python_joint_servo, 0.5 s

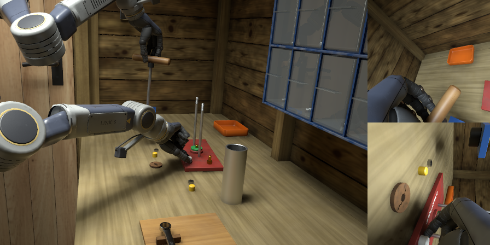R joints 20 37 -73 68 37 -25 -63, 597 39 26, 74 -1 -67, 2 100 0, 7, tips 15 31 124, 15 61 125, 7 44 65, -9 41 58, -21 40 52. L joints -54 72 63 106 -78 -83 1, 498 235 283, 0 0 -100, -71 -71 0, 19, tips 16 -25 125, 22 -64 125, 5 -54 126, -13 -54 122, -28 -57 109. Torso joints 621. Base. Camera 429 -817 377, 17 95 -27, 99 -16 5
right.servo_j([0.346, 0.646, -1.267, 1.194, 0.645, -0.432, -1.107])
right.gripper.move(0.007)
right.move_thumb(0.015, 0.031, 0.124)
right.move_index(0.015, 0.061, 0.125)
right.move_middle(0.007, 0.044, 0.065)
right.move_ring(-0.009, 0.041, 0.058)
right.move_little(-0.021, 0.040, 0.052)
left.servo_j([-0.937, 1.249, 1.102, 1.845, -1.358, -1.445, 0.012])
left.gripper.move(0.019)
left.move_thumb(0.016, -0.025, 0.125)
left.move_index(0.022, -0.064, 0.125)
left.move_middle(0.005, -0.054, 0.126)
left.move_ring(-0.013, -0.054, 0.122)
left.move_little(-0.028, -0.057, 0.109)
torso.move(0.621)
base.move(0.000, 0.000, 0.000)

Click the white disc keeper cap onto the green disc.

right.servo_j([0.351, 0.657, -1.250, 1.245, 0.624, -0.489, -1.080])
right.gripper.move(0.000)
right.move_thumb(0.016, 0.038, 0.121)
right.move_index(0.016, 0.054, 0.123)
right.move_middle(0.007, 0.045, 0.063)
right.move_ring(-0.010, 0.042, 0.056)
right.move_little(-0.021, 0.041, 0.052)
left.servo_j([-0.937, 1.251, 1.100, 1.845, -1.360, -1.447, 0.011])
left.gripper.move(0.004)
left.move_thumb(0.016, -0.038, 0.122)
left.move_index(0.022, -0.063, 0.125)
left.move_middle(0.005, -0.044, 0.121)
